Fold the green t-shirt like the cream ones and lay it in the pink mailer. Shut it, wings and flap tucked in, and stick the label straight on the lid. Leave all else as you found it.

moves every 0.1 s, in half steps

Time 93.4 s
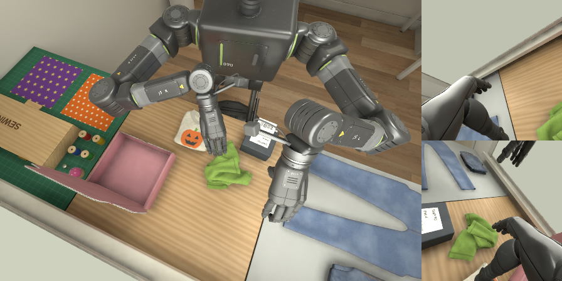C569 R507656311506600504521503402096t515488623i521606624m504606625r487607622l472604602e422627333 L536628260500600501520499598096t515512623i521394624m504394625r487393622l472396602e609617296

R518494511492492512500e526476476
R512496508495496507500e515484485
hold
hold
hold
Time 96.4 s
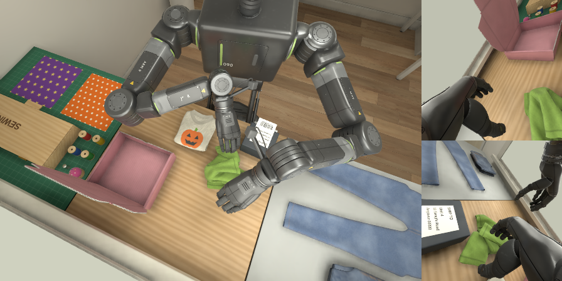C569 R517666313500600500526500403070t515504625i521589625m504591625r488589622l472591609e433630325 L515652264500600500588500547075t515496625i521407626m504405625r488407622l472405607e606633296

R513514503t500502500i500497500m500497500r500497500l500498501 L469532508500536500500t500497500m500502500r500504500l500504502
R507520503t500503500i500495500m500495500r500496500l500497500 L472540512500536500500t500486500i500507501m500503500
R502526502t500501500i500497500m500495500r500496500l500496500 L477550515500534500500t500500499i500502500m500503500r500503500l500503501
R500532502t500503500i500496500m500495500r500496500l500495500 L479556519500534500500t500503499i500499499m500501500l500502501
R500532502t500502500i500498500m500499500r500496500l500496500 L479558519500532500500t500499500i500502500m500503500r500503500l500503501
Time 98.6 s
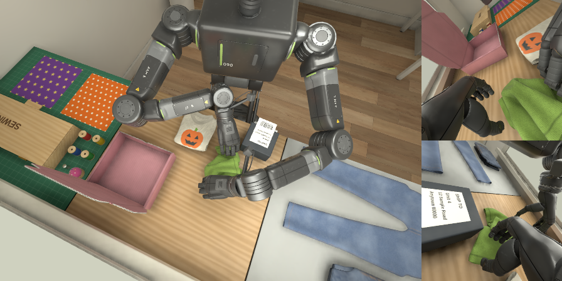C569 R519683313500600500526500403046t515516624i521577626m504578625r488578622l472580609e434640328 L503680271500600500599500489060t515490625i521415626m504415625r488414622l472413609e595647298

R500538502 L501552504
R500536502 L500548502
R500524502 L500534502
R500516502 L500516502
R500510502 L500508502
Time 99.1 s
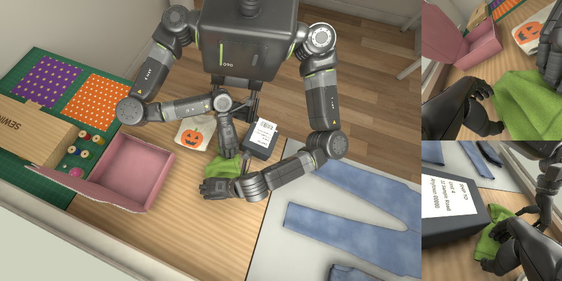C569 R519690313500600500526500403046t515516624i521577626m504578625r488578622l472580609e433644330 L504690272500600500599500489060t515490625i521415626m504415625r488414622l472413609e595652300

R500508500 L500508502
R500508502 L500508502
R500508502 L500506502
hold
hold
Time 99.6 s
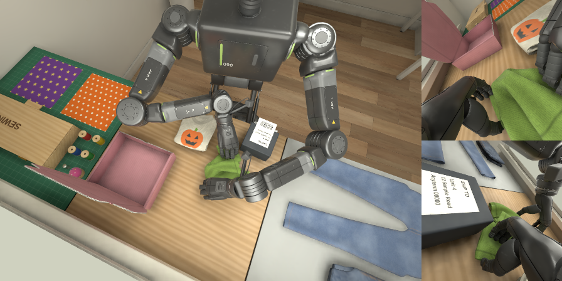C569 R519692313500600499526499403046t515516624i521577626m504578625r488578622l472580609e433646330 L504692272500600500599500489060t515490625i521415626m504415625r488414622l472413609e595653301

hold
R498502502 L500500502
R498504502t500501500i500498500m500498500r500498500l500498500 L500502502t500498500i500502500m500503500r500503500l500502500
Rt500505500i500497500m500499500r500494500l500494500 Lt500495500m500501500r500506500l500505500
R500504502t501511499i500494499m500498500 L500500502t501486499i500507500m500504500l500505500
Rt501514498i500493499m500496500r500495500l500495500 Lt502478497i500512499m500506499r500505500l500504500
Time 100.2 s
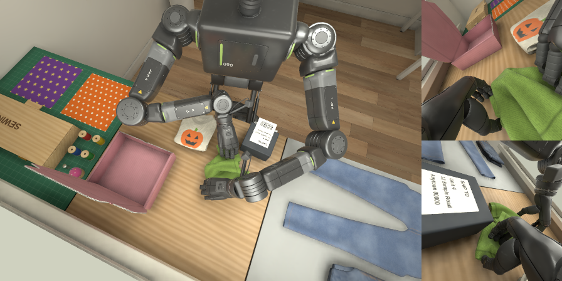C569 R519692313500600499526499403036t516523624i521573625m504576625r488574622l472575609e433646330 L504693272500600500599500489048t515482624i521420626m504418625r488420622l472418609e595653301

Rt501512498i500493499m500495500r500495500l500497500 Lt501480496i500512498m500508499r500505500l500504500
Rt500506499r500495500l500496500 Lt500488497i500509498m500508499r500508500l500507500
Rt500501500i500497500m500496500r500495500l500496500 Lt500497500i500504500m500506500r500507500l500507500
Rt499498500r500495500l500496500 Lt500504502i500500501m500502501r500503500l500504500
Rt499497501l500497500 Lt499512503i500495501m500498501r500498500l500498500
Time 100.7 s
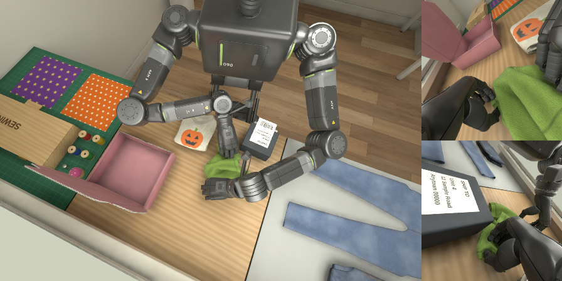C569 R519692313500600499526499403023t516530623i521567625m504570624r488568622l472569609e433646330 L504693272500600500599500489025t516469623i521430625m504427625r488428622l472426609e595653301

Rt499497501i500501500r500496500l500497500 Lt499515502i500493501m500496501r500495500l500495500
Rt500497501m500500501 Lt499512501r500495500
hold
Rt500498501i500501501 Li500498500
hold
Lt500499500i501500500m500501500r500503500l500502500
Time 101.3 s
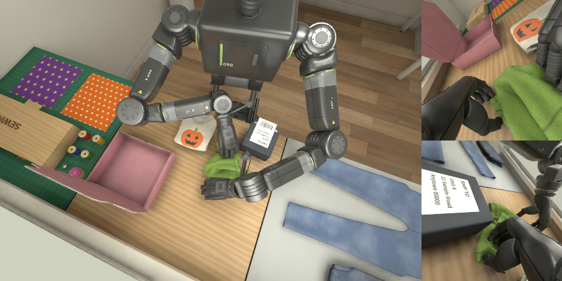C569 R519692313500600499526499403028t515526624i521568625m504569625r488566622l472567609e433646330 L504693272500600500599500489044t515483624i521423625m504424626r488422622l472421609e595653301

Rt500499500r500499500l500501500 Lt501494500i500503500m500502500r500507500l500506500
Rt500498500i500501500r500502500l500504500 Lt501489499i500506499m500503499
Ri500502500r500504500l500506500 Lt501485498i500508499m500504499l500504500
Rt500501500i501500500m500499501r500502500l500503500 Lt501486497i500508499m500505499r500503500l500503500
Rt500501500i500499500m500498501 Li500507499m500505499r500503500l500504500
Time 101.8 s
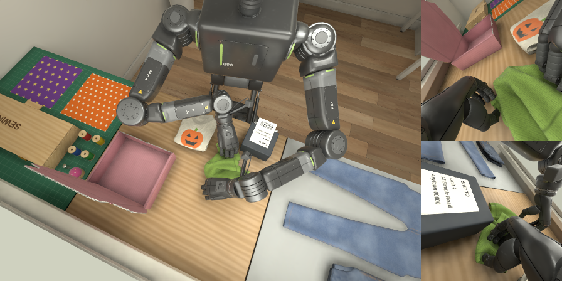C569 R519692313500600499526499403029t515525624i521568625m504569625r488568621l472571609e433646330 L504693272500600500599500489021t516466622i521432624m504429625r488430622l472428610e595653301

Rt500504499m500500501r500496500l500495500 Lt500497500i500504500m500504500r500505500l500505500
Rt500508498i500496499m500499500l500494500 Lt499502501i500501500r500505500l500504500
Rt501509498i500496499r500496500 Lt499504502l500503500
Rt501512497i500494498m500498499 Lt499505501i500498500r499500500l501500500
Rt501516495i500492498m500496499 Lt499507502i500499501m500501501r500497500l500498500
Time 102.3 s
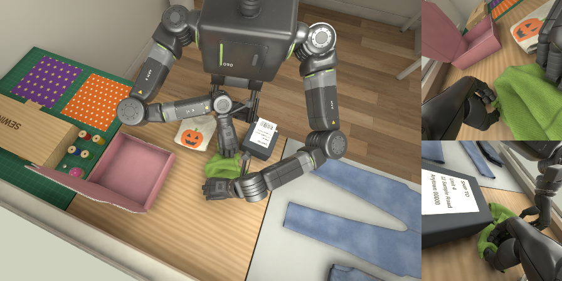C569 R519692313500600499526499403013t516537622i521562624m504567624r488564622l472565609e433646330 L504693272500600500599500489021t515469623i521434624m504432625r487435622l473433610e595653301

Rt502518493i499490497m500494498r500498500 Lt500501501i500499501m500500501r500501500l500501500
Rt501513495m500495499r500498500l501499500 Lt500495499i500502500m500501500
Rt501507498i500494499r500497500l501498500 Lt501492498m500501499r500504500l500503500
Rt501507498i500493499m500497500l500497500 Lt500493498i500503499m500502499l500503500
Rr500497500 Lt501492498i500505499m500503499
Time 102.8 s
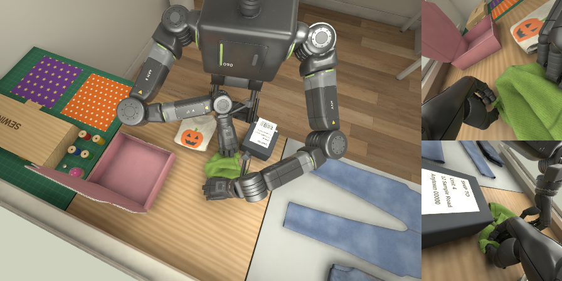C569 R519692313500600499526499403001t516544620i521559624m504562623r488561621l472563609e433646330 L504693272500600500599500489014t516464622i521436624m504434625r488437622l472435610e595653301

Rt501510496i500491497m500496500r500497500l500497500 Lt501487496i500508498m500504499
Rr500497500 Lt503478491i499512496m500507498
Rt502513494i499489496m500496499l500498500 Lt503479490i499512496m500507498r500501500l500501500
Rt502516493i499488496m500495499r500498500l500498500 Lt503480490i499513496m500506498r500502500l500502500
Rt502519491i499486495m500494498 Lt503480490i500515495m500505499r500503500l500503500
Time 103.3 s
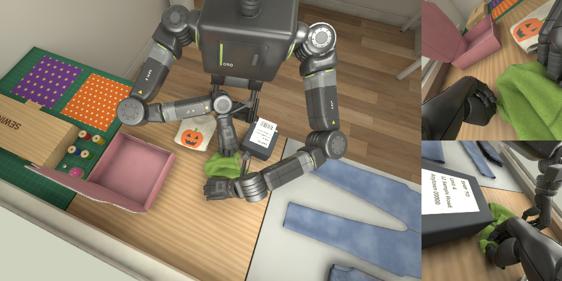C569 R519692313500600499526499403000t516545620i521559624m504560624r488558621l472560609e433646330 L504693272500600500599500489000t516451619i521438624m504443622r488439622l472437610e595653301

Rt503522489i499484494m500494498r500498500 Li499517494r500503500
Rt503523488i499482493m500493497r500498500l500499500 Lt503482490i499519493m500503499r500503500l500503500
Rr500498500l500499500 Lt503482490m500503499r500503500
Ri500481493r500498500l500498500 Lm500503499l500502500
Rt504523487m501492497r500498500 Lt503481490i499520493r500502500
Rt504524487 Lt503481489m500503499l501502500
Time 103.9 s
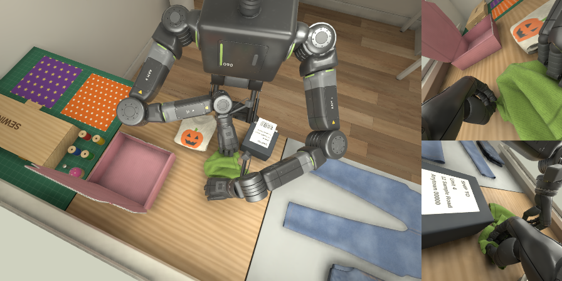C569 R519692313500600499526499403000t516546621i522559625m504559624r487556621l472557609e433646330 L504693272500600500599500489000t516450619i521438625m504445622r488444622l472441610e595653301

Ri498481492r500498500l500499500 Li499521492m500504499r500501500
Rm501492497 Lt504480489r500501500
Ri499480492r500498500l500499500 Li499522492r500501500
Rt504524487 Lr500501500l500501500
Lm500503499r500502500
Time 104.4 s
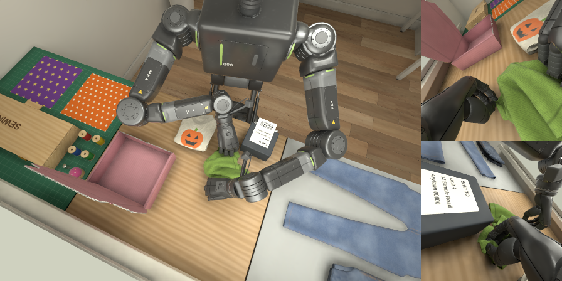C569 R519692313500600499526499403000t517546621i523559625m505558624r487555621l472556609e433646330 L504693272500600500599500489000t516448619i523438626m504447622r488445622l473443610e595653301

Rm500492497 Lt503480489i497522491m500504499l500502500
Rl500499500
Rr500498500 Li496522491r500501500
Li495522491m501505498r500501500l500501500
Rt503524487m500492497
Lt505482489i497523491
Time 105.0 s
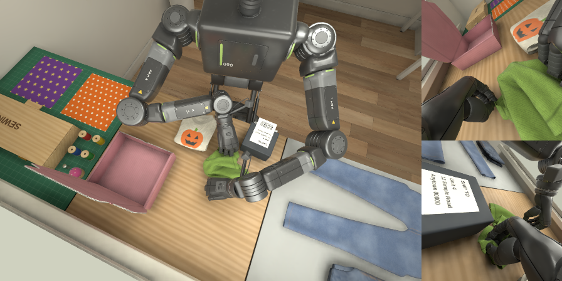C569 R519692313500600499526499403000t517547621i525558626m504558624r487554622l472555609e433646330 L504693272500600500599500489000t513446619i520439626m504447623r488447622l473445610e595653301

hold
Ri495480491m500491496
Rt503524486
Ri496479491
Rm501491497
R496496503 L500492498
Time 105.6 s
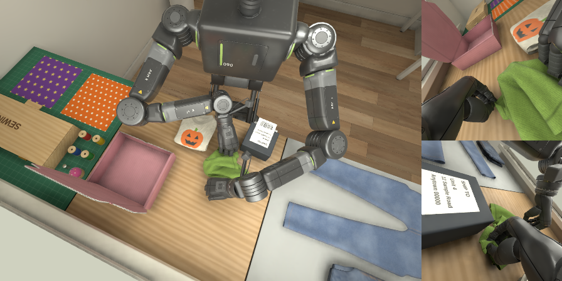C569 R519692313500600499526499403000t515547621i521559626m503557624r487553622l472555609e433646330 L504692272500600501599500489000t513447619i519438626m504446623r488447622l473445610e595653301

R494484501l500499500 L502480491
R492470500r500499500e493478495 L505466485
R494462499t504525486e493472493 L507460482i501524490
R491456498e489470496 L511458482498498500500
R487454497498496498500i498478491e482470502 L516454480498492502500r500501500l500501500
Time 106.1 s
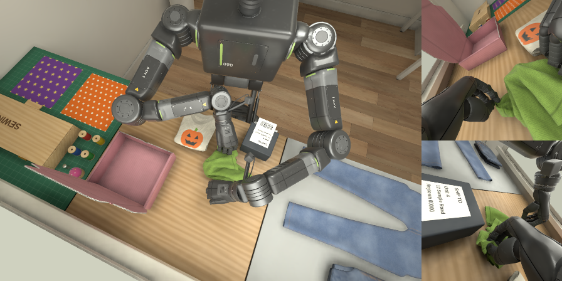C569 R517685313500600500526500403000t515547621i521559626m503557625r487552622l472554609e432641329 L505685268500600500599500490000t515443617i528447624m504447623r488447622l473446610e595649299

R482448491496494499500 L522448479499486504500i492517493
R482446489496492499500r500499500 L526446478501482504500t502491494i494506497m500505498
R482446489496494499500m502491496 L526444478501482504500t503493496i496504498
R482448491498494498500 L527446480501484504500t504493496i498507496
R482446489498494498500 L525448481501484504500t505493496i499508496
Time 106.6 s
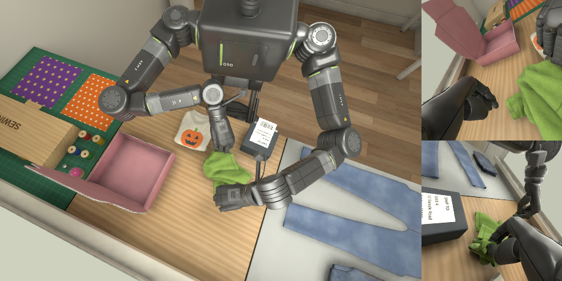C569 R513673310501600497531496405000t514547621i517560626m503557625r487552622l472554609e426633331 L511672262496600500600504504000t514436613i522454621m503448623r488448622l473446610e601645298

R482446489496494499500 L525448481499484504500
R479446488494494499500 L529444482499482504500r500501500
R474444481491494498500e464462524 L538442486497480507500t504495497i498506497l500501500e540476504
R468440474489494496500 L545440489496476511500t502502502i499502498m501501499e551478510
R466438472489496496500 L547438490495476513500t501510507i500498500m501499501
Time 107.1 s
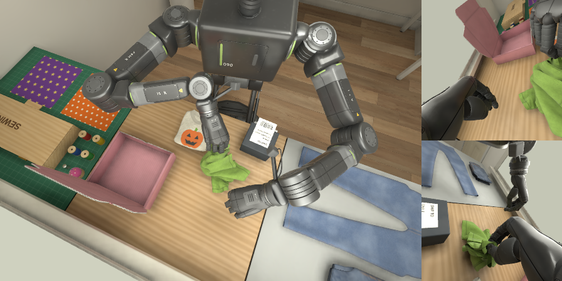C569 R507661305503600491535490407000t514547621i517560626m503557625r487551622l472554609e418625336 L519660258491600497598509519000t513436614i521453621m503448623r488449622l472447610e609640299

R466438474489496496500 L549440490496476511500t500517509i501494501m500497501
R466440472489496496500 L547440490496476511500t499522511i502492502m500496502
R466440472487496495500 L547440490496476511500
R464438473487496495500 L547438490495476513500t498521510i502493501
R466438472487496495500 L547438490494478511500m500497501
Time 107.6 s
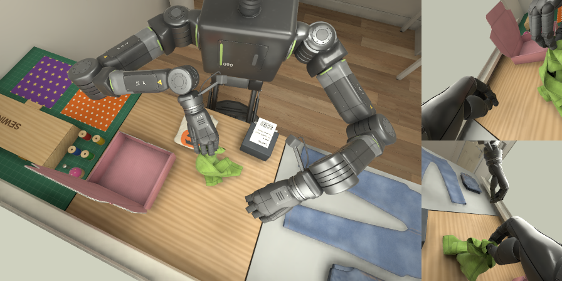C569 R499646298508598481538480410000t514547621i517560626m503557625r487551622l472554609e409619344 L530646255482598491591520537000t514438617i523449621m503447624r488449622l472447610e621636303

R466438472489496494500 L549438492494476511500
R466440472489496494500 L549438490496476511500t497520507i502495502
R464440473487496497500e478480533 L547440490497476513500
R471450477489496496500 L537450492496482511500t496520506
R483470489 L522470498497490507500i502496502
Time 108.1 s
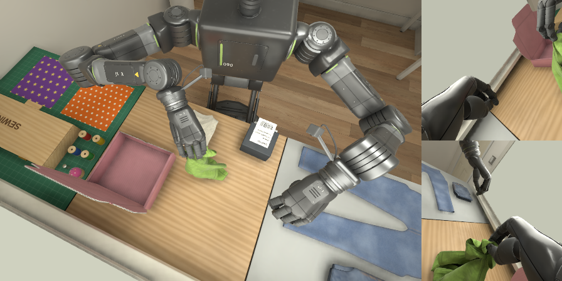C569 R491631290513595472540469414000t514547621i517560626m503557625r487551622l472554609e404615352 L541631252475595483579531554000t515440618i524448621m503448623r488449622l472447610e630632308

hold
Li502495502
Lt495518507i501492503m500500502
Li501493503
Li501495502m500500502
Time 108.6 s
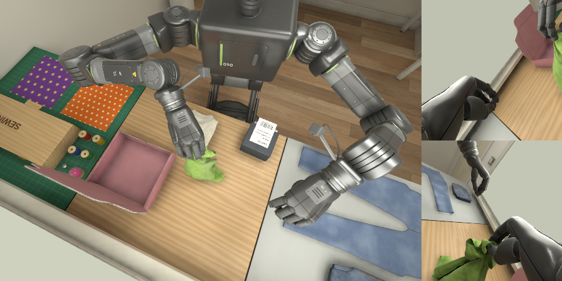C569 R490631290513595472540469414000t514547621i517560626m503557625r487551622l472554609e403615353 L542630252474595483578531554000t515450622i526440625m504450624r488449622l472447610e630632308

R500498502 L499498504
Li499502500
Lt495509502i498502500
Li498502500m499497501
Li498503500
Li498503500
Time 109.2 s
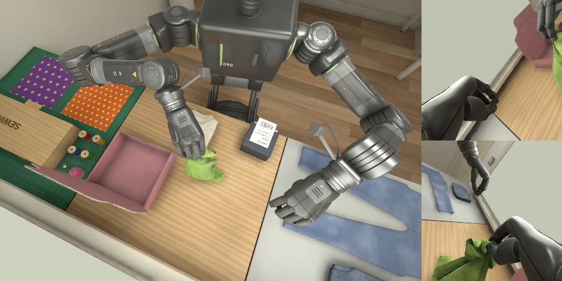C569 R490631290513595472540469414000t514547621i517560626m503557625r487551622l472554609e403615353 L542630252474595483578531554000t514455624i524443625m503450625r488449622l472447610e630632308

Li498503500
L499498504t498507500i499501500m500496500r500495500l500495500
L493508524493508495500t500507500i499498500m500494500r500493500l499493500
L487520548488518490500t502503500i499500500m500497500r500496500l500496500
L483530565483524485500t502504500i499496500m501495500r500495500l500494500
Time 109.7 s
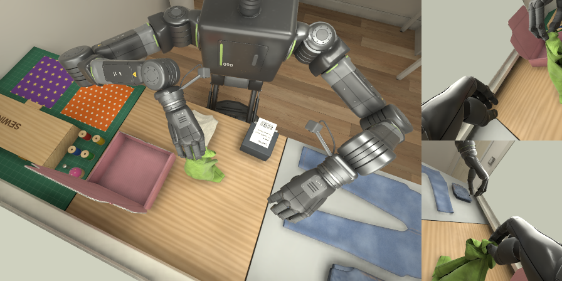C569 R490631290513595472540469414000t514547621i517560626m503557625r487551622l472554609e403615353 L540632256476595480582531548006t511465625i522444625m503443626r488444622l472442610e631633309

L483530567483524485500t502501500i500498500m501498500r500498500l501498500
L481532567483524485500t502505500i500494500m501494500r500494500l500494500
L481532565483526485500t502501500i500498500m500499500r500498500l500498500
L481532565483526485500t501505500i500494500m500495500r500494500l500494500
L481532565483526485500t501501500i500498500m500499500r500498500l500498500
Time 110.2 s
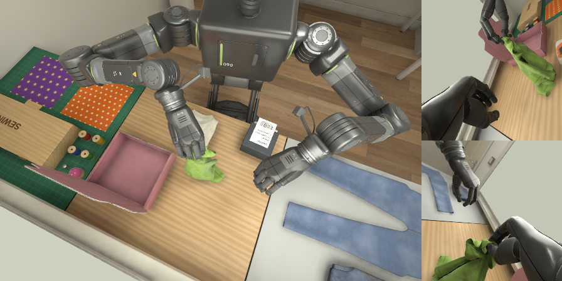C569 R490631290513595472540469414000t514547621i517560626m503557625r487551622l472554609e403615353 L536640271483594470593525526015t514468625i522439625m504439625r488438621l472436610e633635311

L483530567483524485500t501506500i500494500m500494500r500494500l500494500
L483530567483524485500t501501500i499499501m500499500r500499500l500499500
L483532567483524485500t501506500i499494501m500494500r500494500l500494500
L481532565483526487500t501501500i500499500m500499500r500499500l500499500
L470532555482526489500t500505500i500494500m500494500r500494500l500494500
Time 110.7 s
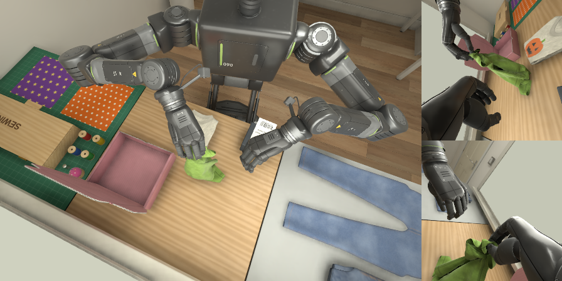C569 R490631290513595472540469414000t514547621i517560626m503557625r487551622l472554609e403615353 L532648287487590459599515503027t515474625i521433626m504433626r488432622l472430610e633638312

L460532543482526493500t500500499i500500499m501500500r500499500l500500499
L452534534481526496500t500505500i500495500m500495500r500495500l500495500
L450536533481526498500t500501500i500499500m500499500r500499500l500499500
L452536534481526498500t500505500i500495500m500495500r500495500l500495500
L452534534481526496500t500501500i500499500m500499500r500499500l500499500
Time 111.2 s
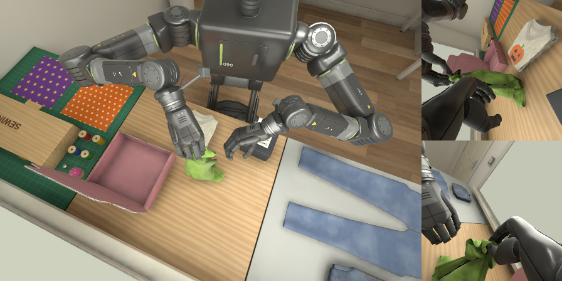C569 R490631290513595472540469414000t514547621i517560626m503557625r487551622l472554609e403615353 L521657295481584449597510479034t515478625i521428626m504429626r488428622l472426609e626644309

L454532534481528496500t500505500i500495500m500495500r500496500l500495500
L451534532481528496500t500501500i500499500m500499500r500499500l500499500
L453536532481526498500t500505500i500496500m500496500r500496500l500496500
L455534530481524498500i500497500r500497500
L469522521487518498500
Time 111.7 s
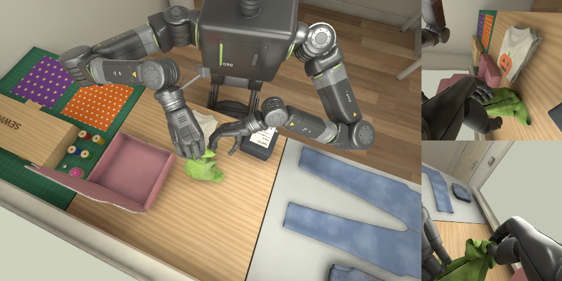C569 R490631290513595472540469414000t514547621i517560626m503557625r487551622l472554609e403615353 L509665302471576441590501457044t515483624i521424626m504424626r488423622l472421610e616651307

L486508511
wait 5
L502498500
hold
hold
L502498502
hold
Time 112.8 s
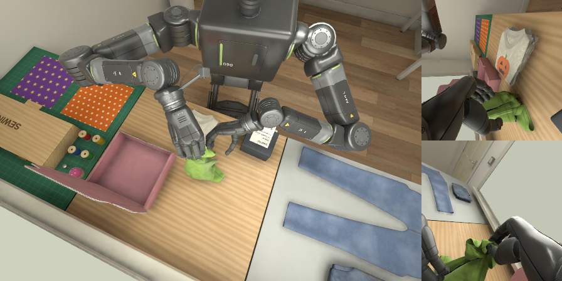C569 R490631290513595472540469414000t514547621i517560626m503557625r487551622l472554609e403615353 L507667303469574441589500454046t515484624i521422626m504423626r488422622l472420610e615651306

hold
L499508496t501497500i500501500m500501500r500502500l500502500
L498516488t501492499i500504499m500503499r500504500l500504500
L497524484t500498500i500501500m500501500
L497522484t500492499i500504500m500503500r500504500l500504500
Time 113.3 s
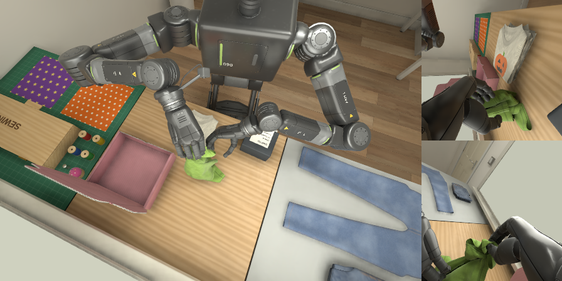C569 R490631290513595472540469414000t514547621i517560626m503557625r487551622l472554609e403615353 L506670301469574441589500454040t515479624i521425625m504424625r488426622l472424610e616652307

L495524487t499500500i500501500r500502500l500501500
L495522485t500498500m500501500r500502500l501502500
L494518483t501493499i500505499m500503499
L494512481t500500501i500502500m500503500r500502500
L492510479t500499500m500501500r500501500l500501500
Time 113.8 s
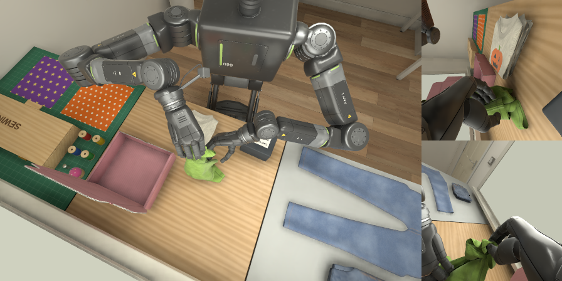C569 R490631290513595472540469414000t514547621i517560626m503557625r487551622l472554609e403615353 L505675296469574441589500454031t515475624i521429625m504429625r488429622l473426610e616654308

L490510480t500494499i500503500m500503500r500501500l500501500
L490510480t499500500i500499500m500501500r500502500l500502500
L492508479t500497500i500501500r500505500l500505500
L495504487t500505501r499500500l500501500
Lr500499500l500499500
